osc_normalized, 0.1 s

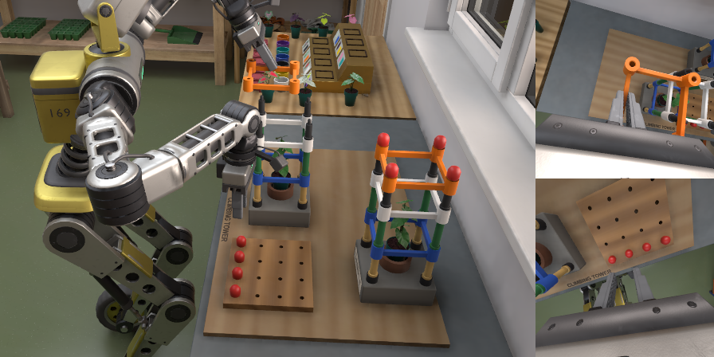R 311 -319 165, -1 0 -100, -31 -95 0, 30. L 430 55 327, 52 -9 -85, -18 -98 -1, 7. Base. Camera 221 -1229 854, 13 82 -56, 99 -14 3

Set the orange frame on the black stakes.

[0.000, 0.000, 0.000, 0.000, 0.000, 0.000, 0.46, 0.012, -0.142, 0.016, 0.000, 0.000, 0.000, 1.00, 0.000, 0.000, 0.000]
